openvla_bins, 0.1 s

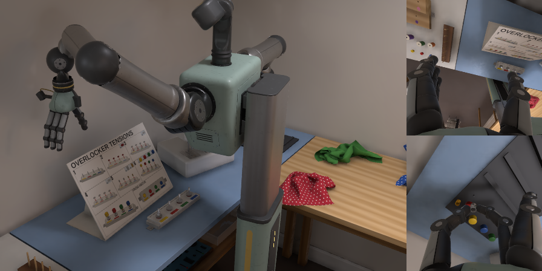R 312 -94 2446, -2 90 44, 27 43 -86, 8, tips 0 -15 145, 23 93 137, 0 11 147, -23 90 139. L -409 -3 1428, -2 90 43, 40 -39 83, 126, tips 0 76 145, 23 -74 147, 0 -74 147, -23 -74 147. Base. Camera 1047, 2 -90 -43

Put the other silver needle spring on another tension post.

128 126 127 128 128 128 0 128 128 128 128 128 128 128 128 128 128 128 128 128 128 128 128 128 128 255 128 128 128 128 128 128 128 128 128 128 128 128 128 128 128
